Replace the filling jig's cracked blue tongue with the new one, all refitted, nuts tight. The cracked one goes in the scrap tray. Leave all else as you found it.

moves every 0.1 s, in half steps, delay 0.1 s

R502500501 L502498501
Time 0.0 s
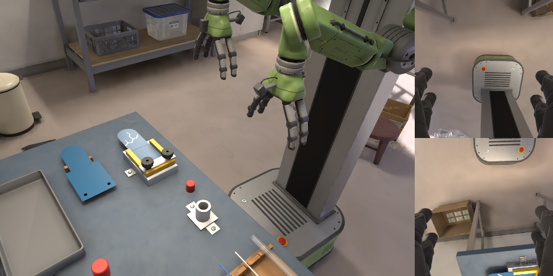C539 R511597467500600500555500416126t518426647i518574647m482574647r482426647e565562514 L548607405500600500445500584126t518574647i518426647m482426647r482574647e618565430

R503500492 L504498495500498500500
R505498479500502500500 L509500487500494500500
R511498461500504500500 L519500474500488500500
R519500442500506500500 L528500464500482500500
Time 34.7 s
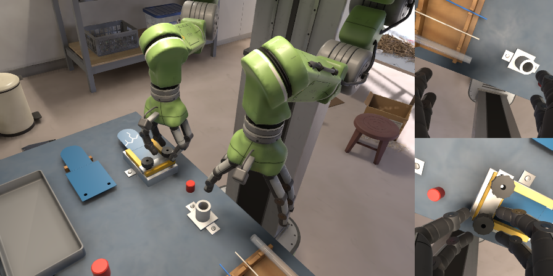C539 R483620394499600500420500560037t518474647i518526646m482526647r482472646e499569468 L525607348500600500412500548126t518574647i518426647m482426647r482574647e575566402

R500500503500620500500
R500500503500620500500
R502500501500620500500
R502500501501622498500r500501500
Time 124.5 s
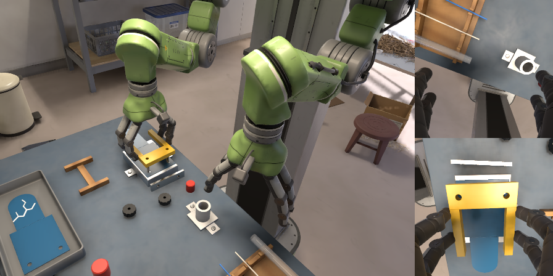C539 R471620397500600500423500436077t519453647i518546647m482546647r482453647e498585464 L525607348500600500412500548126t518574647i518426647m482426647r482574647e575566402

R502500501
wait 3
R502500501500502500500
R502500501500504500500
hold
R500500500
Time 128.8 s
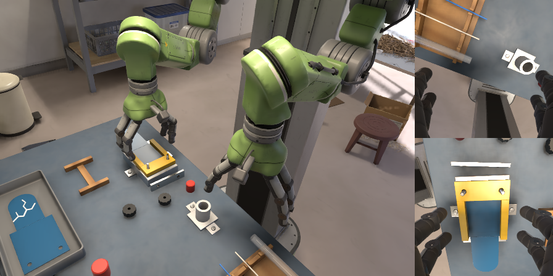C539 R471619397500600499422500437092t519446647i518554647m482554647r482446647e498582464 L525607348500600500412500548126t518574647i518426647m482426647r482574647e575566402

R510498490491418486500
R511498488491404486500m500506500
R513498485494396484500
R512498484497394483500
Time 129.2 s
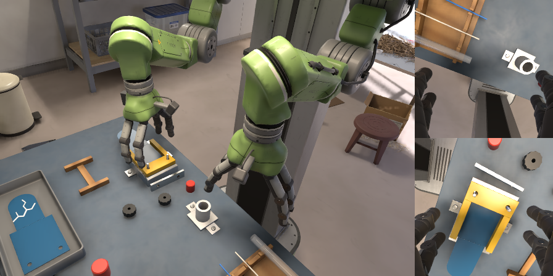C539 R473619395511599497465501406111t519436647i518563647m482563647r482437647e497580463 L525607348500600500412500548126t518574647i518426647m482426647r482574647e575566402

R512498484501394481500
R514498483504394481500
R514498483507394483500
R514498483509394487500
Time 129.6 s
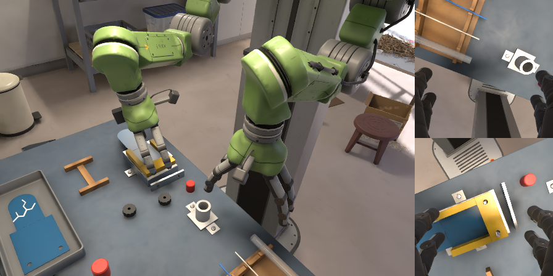C539 R476618391522597511541500409112t519436647i518564647m482564647r482437647e493570454 L525607348500600500412500548126t518574647i518426647m482426647r482574647e575566403

R516498484513394489500
R519500484516394492500
R519500487516394494500
R520502490515394496500
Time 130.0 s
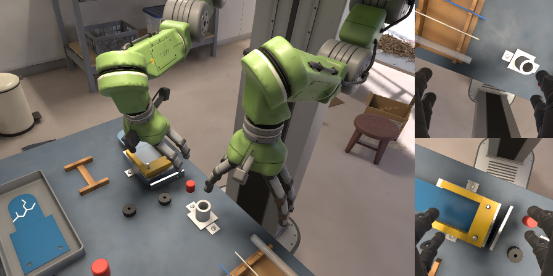C539 R478618388513593534593501464112t519436647i518564647m482564647r482437647e492557441 L525607347500600500412500548126t518574647i518426647m482426647r482574647e575566403

R516512492510396500500e527498487
R512522497504400501500
R508524503500418500500
R504518505498438499500
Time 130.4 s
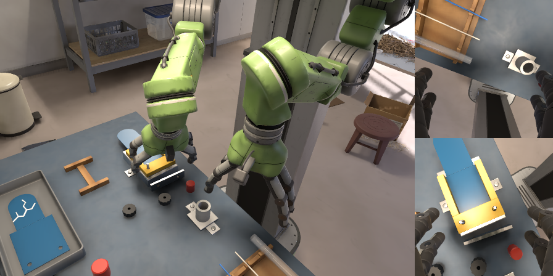C539 R481620386483590541592500538112t519436647i518564647m482564647r482437647e497555437 L525607347500600500412500548126t518574647i518426647m482426647r482574647e575566403

R500512503500466500500
Re501520508
hold
R500500503
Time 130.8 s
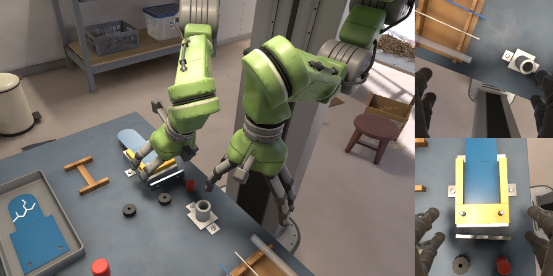C539 R481623386472590534577500564112t519436647i518564647m482564647r482437647e499558441 L525607348500600500412500548126t518574647i518426647m482426647r482574647e575566402

hold
R500500503t499503500i500497500m500498500r500501500
R503506500498508499500
R505516496498512499500t500507501i500490502m500490502r500509502
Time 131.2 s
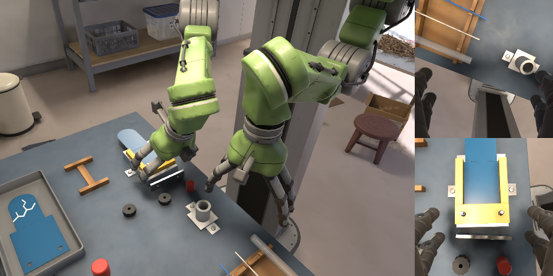C539 R481623386472590534578500563111t519436647i518563647m482564647r482437647e499558441 L525607347500600500412500548126t518574647i518426647m482426647r482574647e575566402

R504524498499510502500t500502500i500498500m500497500r500503500
R503526500t500503501i500493501m500493501r500506501
R502524501t500498499i500503499m500502499r500497498
R500520503t500501500i500497500m500497500r500502500
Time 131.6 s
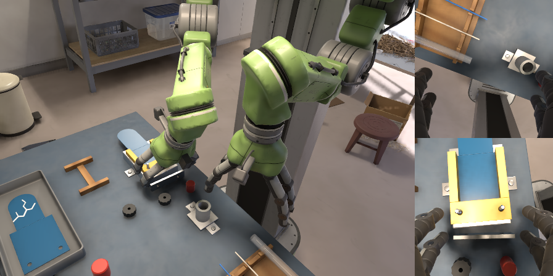C539 R482628385474590536581500558100t518441647i518557647m482558648r482442648e499561439 L525607347500600500412500548126t518574647i518426647m482426647r482574647e575566402

R500512503t500499499i500504499m500503499r500497499
R500508503
hold
hold
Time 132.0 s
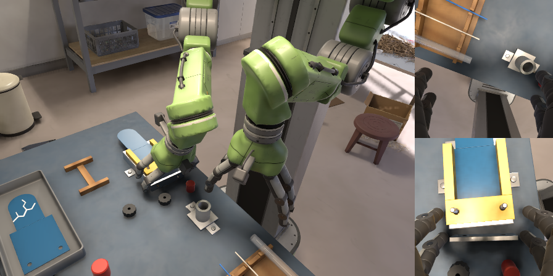C539 R482631385474590535581500558102t518441647i518558647m482558647r482441647e499563439 L525607347500600500412500548126t518574647i518426647m482426647r482574647e575566402

hold
Rm500494500r500505500
Rm500491501r500509501
Rm500491501r500509501
Rm500492501r500509501
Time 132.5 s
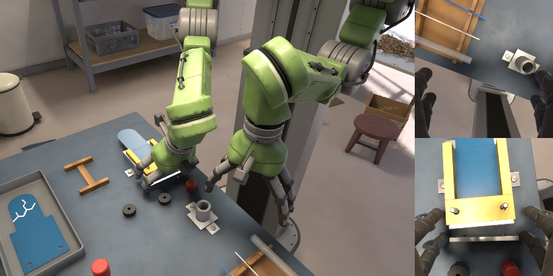C539 R482631385474590535581500558103t518440647i518560647m482555647r482444647e499563439 L525607347500600500412500548126t518574647i518426647m482426647r482574647e575566402

Rm500491501r500509501
hold
hold
Rm500492500
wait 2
R500496503
R500490503
R502482501
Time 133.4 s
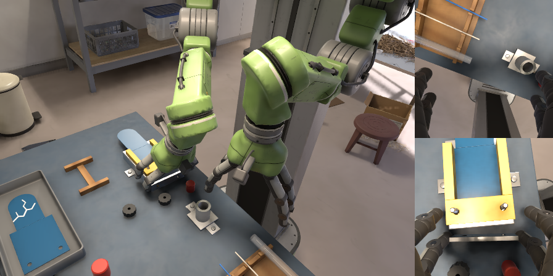C539 R482631385474590535581500558103t518440647i518560647m482551647r482447648e499563439 L525607347500600500412500548126t518574647i518426647m482426647r482574647e575566402

R500472500500500497500
R500464503496500495500
R499458504492498494500
R495458511484498488500
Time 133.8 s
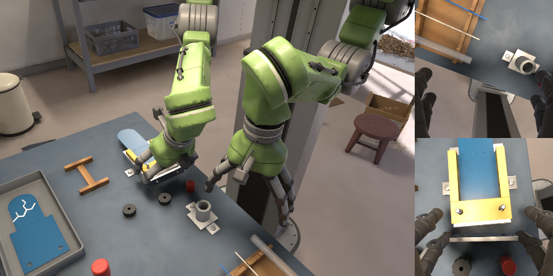C539 R482626385476591534581500558104t518440647i518560647m482551647r482447648e498560440 L525607347500600500412500548126t518574647i518426647m482426647r482574647e575566402

R487460515476498482500
R477468528469498478500
R470478538466498475500
R463490548465496473500
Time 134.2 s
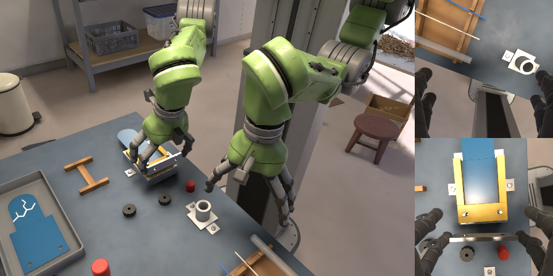C539 R479618388486597518580500560104t518440647i518560647m482551647r482447648e497560453 L525607347500600500412500548126t518574647i518426647m482426647r482574647e575566402

R458498551465496473500
R458506551465498473500
R462510546467498474500
R468516538469498475500
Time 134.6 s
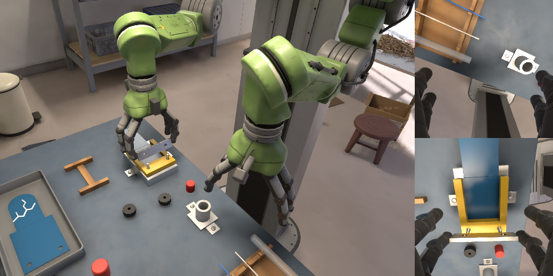C539 R471618397507599492579499562104t518440647i518560647m482551647r482447648e501563471 L525607348500600500412500548126t518574647i518426647m482426647r482574647e575566402

R473522530472498480500
R484524518481498486500
R493522510489500492500
R498512503495500496500
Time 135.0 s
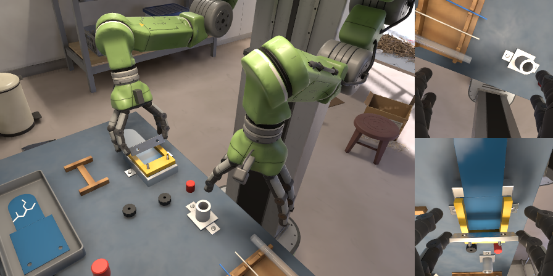C539 R466622403522594473578500563104t518440647i518560647m482551647r482447648e507566474 L525607348500600500412500548126t518574647i518426647m482426647r482574647e575566402

hold
hold
hold
R502506501
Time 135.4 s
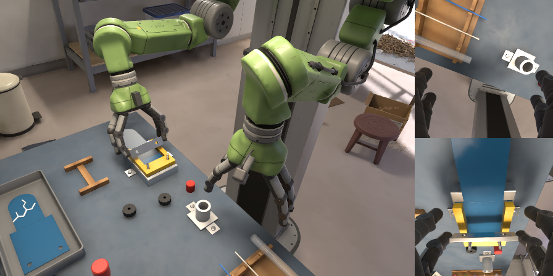C539 R466623403524593471577500563104t518440647i518560647m482551647r482447648e507566474 L525607348500600500412500548126t518574647i518426647m482426647r482574647e575566402

R502512501
R502512501e500516500 Le500498500
R500508500e500518500 Le500496500
R500506503
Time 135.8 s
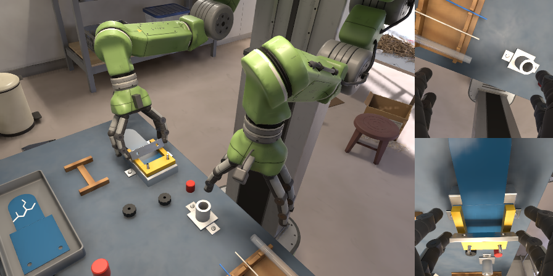C539 R466626403523593471578500563104t518440647i518560647m482551647r482447648e507569474 L525607348500600500412500548126t518574647i518426647m482426647r482574647e575566402

R498504503
R498506506
R498506506
R499504504
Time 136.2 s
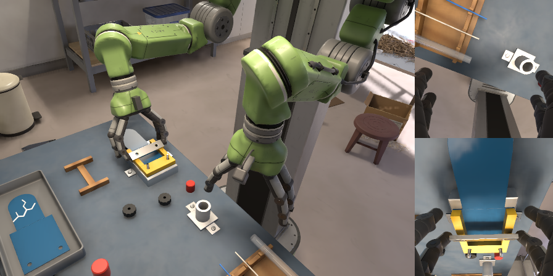C539 R466627404524593471578500563104t518440647i518560647m482551647r482447648e507569474 L525607348500600500412500548126t518574647i518426647m482426647r482574647e575566403

R499504502
hold
hold
hold
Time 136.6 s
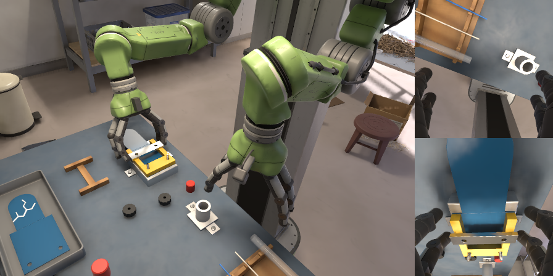C539 R465628404524593471578500563104t518440647i518560647m482551647r482447648e508569474 L525607348500600500412500548126t518574647i518426647m482426647r482574647e575566403

R502496501
R502492501500502500500
R502486501e502506501
R504480498
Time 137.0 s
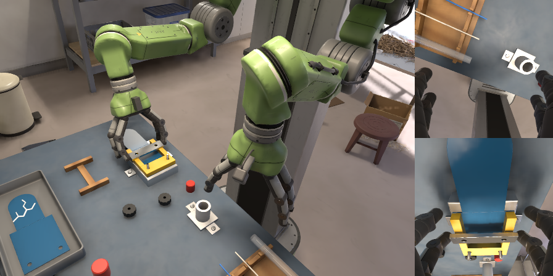C539 R465627404523593471578500563104t518440647i518560647m482551647r482447648e508569474 L525607348500600500412500548126t518574647i518426647m482426647r482574647e575566403

R509476491
R513476485
R522482476
R528490468
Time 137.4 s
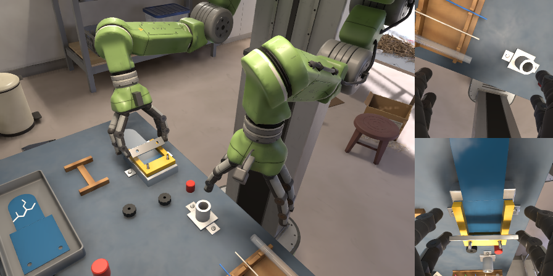C539 R467622402523593471578500562104t518440647i518560647m482551647r482447648e507570474 L525607348500600500412500548126t518574647i518426647m482426647r482574647e575566402

R529496467
R527500470
R518504478
R511506488
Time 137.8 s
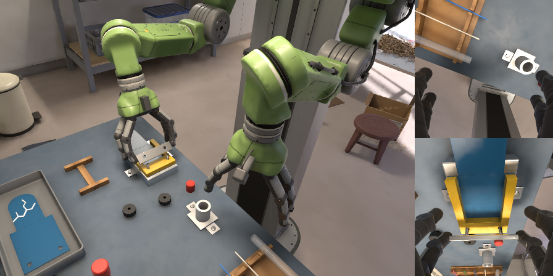C539 R472622396523593472578500562104t518440647i518560647m482551647r482447648e505571474 L525607348500600500412500548126t518574647i518426647m482426647r482574647e575566402

hold
hold
hold
R500498500
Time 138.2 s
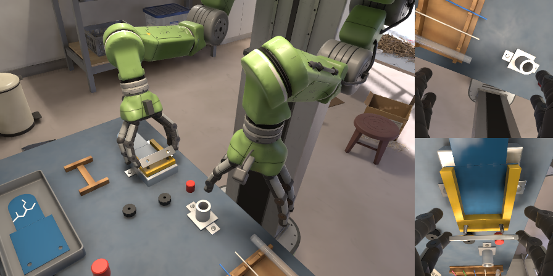C539 R474623394523593471578500562104t518440647i518560647m482551647r482447648e505571474 L525607348500600500412500548126t518574647i518426647m482426647r482574647e575566402

hold
R500500500
R503504500
R503506500e500514500 Le500498500
R502504501
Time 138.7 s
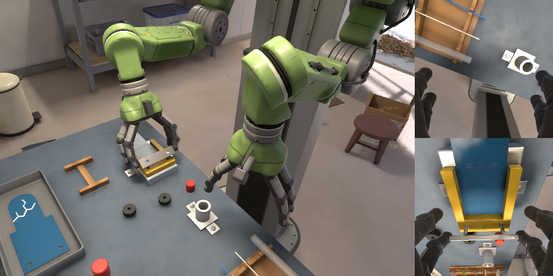C539 R474623394523593471578500562104t518440647i518560647m482551647r482447648e505572474 L525607348500600500412500548126t518574647i518426647m482426647r482574647e575566402

R499504502
hold
R502504501
hold
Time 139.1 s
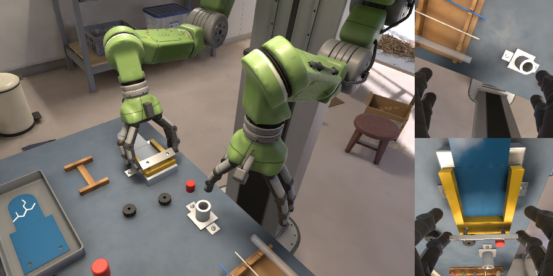C539 R474624394523593471578500562104t518440647i518560647m482551647r482447648e504573474 L525607348500600500412500548126t518574647i518426647m482426647r482574647e575566403

R502502501
hold
hold
hold
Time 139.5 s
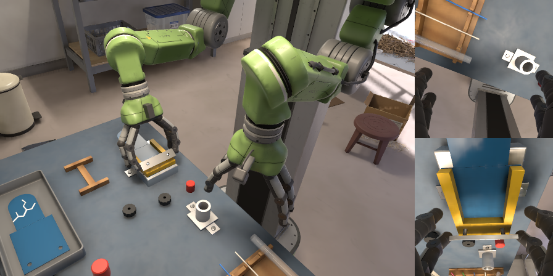C539 R474625394523593471578500562104t518440647i518560647m482551647r482447648e505574474 L525607348500600500412500548126t518574647i518426647m482426647r482574647e575566403

R499502502
R499504502
R502504501e500514500 Le500498500
R502504501e500516500 Le500496500
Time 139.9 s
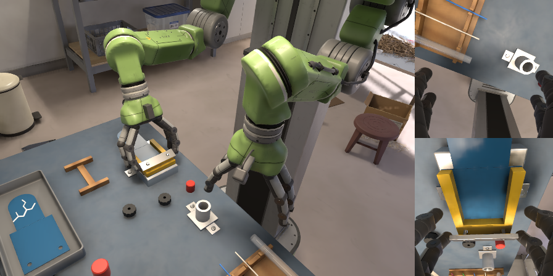C539 R474626394523593471578500562104t518440647i518560647m482551647r482447648e505574474 L525607348500600500412500548126t518574647i518426647m482426647r482574647e575566403

R502506501
R502506501
R502506501
R500504500
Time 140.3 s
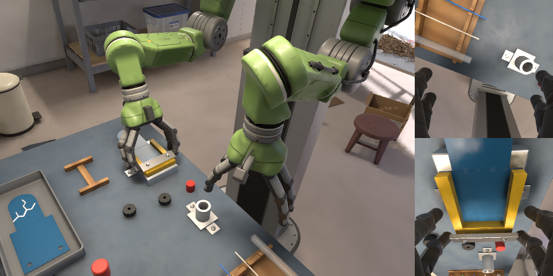C539 R474627394523593471578500563104t518440647i518560647m482551647r482447648e505576474 L525607348500600500412500548126t518574647i518426647m482426647r482574647e575565403

hold
hold
R502500501
hold
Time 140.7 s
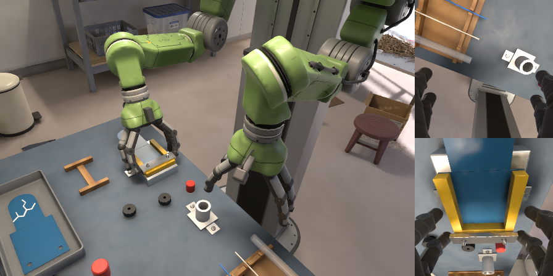C539 R474628394523593471578500562104t518440647i518560647m482551647r482447648e505576474 L525607348500600500412500548126t518574647i518426647m482426647r482574647e575565403

hold
hold
Rm500496500r500504500
Rm500500501r500500501
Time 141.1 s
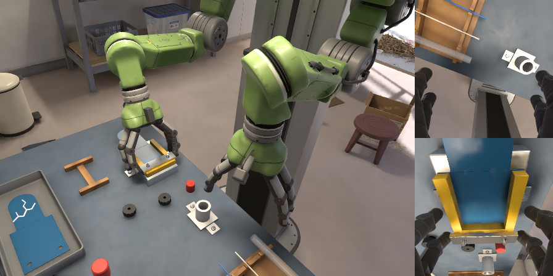C539 R474628394523593471578500562104t518440647i518560647m482551647r482447648e505576474 L525607348500600500412500548126t518574647i518426647m482426647r482574647e575565403

R500496500t500499500i500501500m500501500r500499500
R500490500i500501500
R504484498506500505500i500498500
R507482493515500513500i500498500
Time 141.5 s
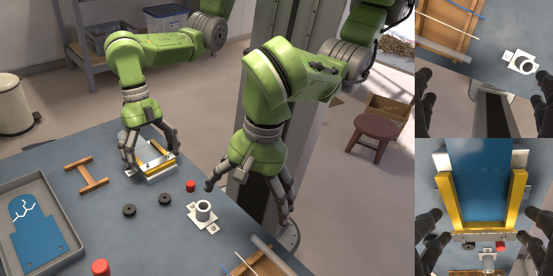C539 R474626393523593471578500562105t518439647i518560647m482553647r482446648e504576474 L525607348500600500412500548126t518574647i518426647m482426647r482574647e575565403

R512478487523500519500m500502500r500499500
R516470482526500521500t500501500m500504499r500497499
R518464478526500521500t500502500m500504499
R518464478528500520500m500503499r500497499
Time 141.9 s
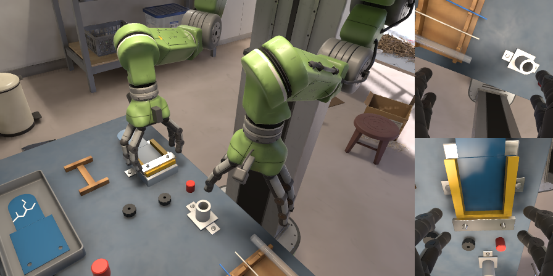C539 R476621391510599487578500562103t518440647i518559647m482555647r482445647e500573469 L525607348500600500412500548126t518574647i518426647m482426647r482574647e575565403

R516468482521500515500m500502500
R512476487511500508500t500501500
R509486494
Rr500499500
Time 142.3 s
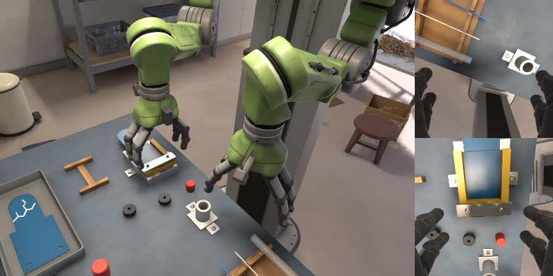C539 R479616387500600500578500562101t518441647i518559647m482558647r482443647e497568461 L525607347500600500412500548126t518574647i518426647m482426647r482574647e575565403

hold
hold
hold
R487500473t500506500i500494500m500495500r500505500
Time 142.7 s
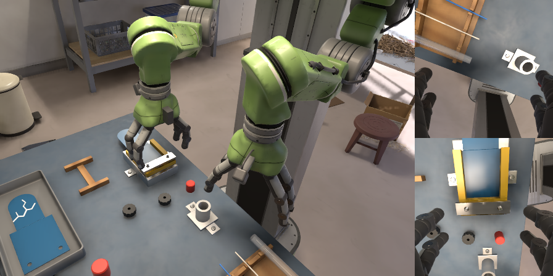C539 R479615387501600500578500562101t518442647i518559647m482558647r482442647e497568460 L525607348500600500412500548126t518574647i518426647m482426647r482574647e575565403

R474500444t500512500i500489500m500489500r500511500
R461500418499498502500t500511500i500488500m500488500r500511500
R454504406t500507500i500488500m500488500r500511500
R454514403t500504500i500488500m500488500r500511500
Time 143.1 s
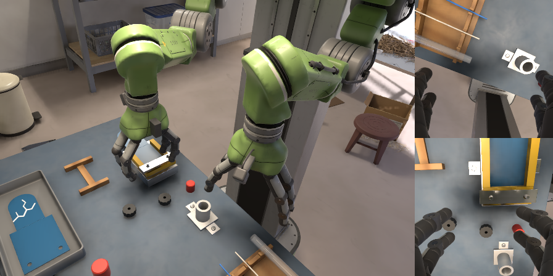C539 R473616375500600500578500563078t518453647i518548646m482547647r482452647e494568450 L525607348500600500412500548126t518574647i518426647m482426647r482574647e575565403

R458528411t500504500i500488500m500488500r500512500
R472542440t500506500i500488500m500488500r500512500
R487550473t500507500i500488500m500488500r500512500
R498536496t500511500i500488500m500488500r500512500
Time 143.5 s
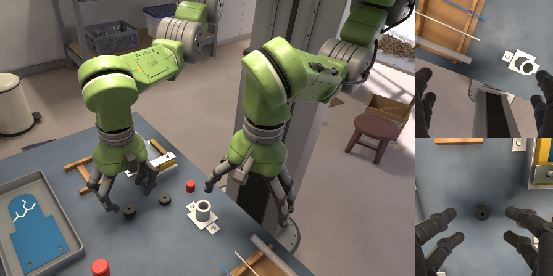C539 R465623359500600501578499563058t518459647i518533647m482533647r482466647e488567432 L525607347500600500412500548126t518574647i518426647m482426647r482574647e575565403

Rt500512500i500495500m500495500r500506500
Rt500512500i500495500m500496500r500505500
R502500501t500502499i500496499m500495499r500505499
Rt500504498i500488497m500488497r500512497
